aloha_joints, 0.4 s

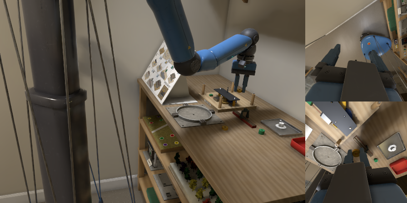R joints 35 20 90 0 -110 -44, 467 -486 987, 0 0 -100, 15 -99 0, 23. L joints 38 -3 116 0 -114 -38, 338 416 974, 0 0 -100, 0 -100 0, 94. Torso joints 802. Base. Camera -678 -551 1367, 85 36 -39, 40 -92 4
[0.661, -0.044, 2.033, -0.001, -1.988, -0.662, 1.00, 0.611, 0.349, 1.566, 0.002, -1.912, -0.762, 0.25, 0.802, 0.000, 0.000, 0.000]

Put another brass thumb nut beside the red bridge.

[0.660, -0.044, 2.032, -0.002, -1.987, -0.662, 1.00, 0.796, 0.189, 1.756, -0.004, -1.944, -0.843, 0.00, 0.802, 0.000, 0.000, 0.000]
